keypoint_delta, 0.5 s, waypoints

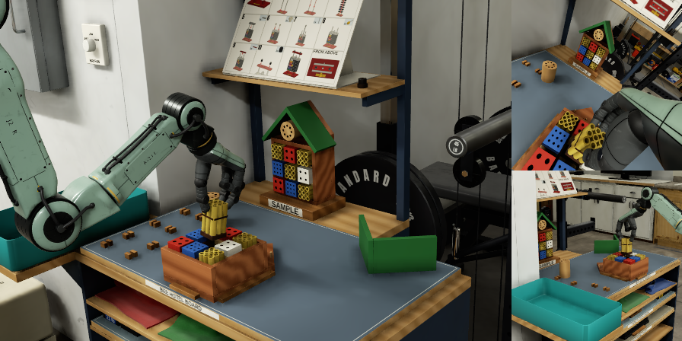R -123 567 1479, -14 99 0, 70 10 70, 39, tips 20 26 148, 31 84 149, 8 84 150, -13 51 68. Base. Camera 1473, -2 32 95, 100 6 0

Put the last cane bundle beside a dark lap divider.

R498505502507500511486497491t502522495i499489498m500488496r500500500 B500500500
